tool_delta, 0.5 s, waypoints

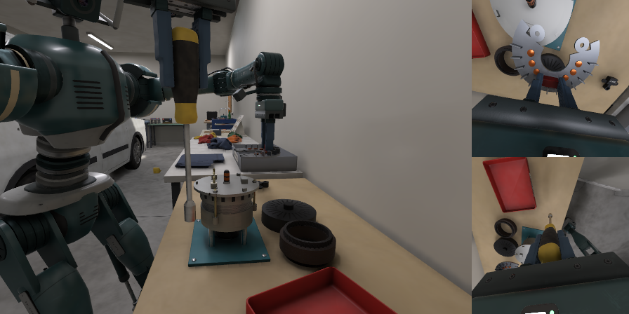R -60 -39 279, 0 100 2, -85 1 -52, 29. L 87 90 634, 0 100 0, -15 0 99, 29. Base. Camera 327, 0 19 98, 100 0 0

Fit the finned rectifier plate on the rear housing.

R500500500500500500471 L548432515499500505471
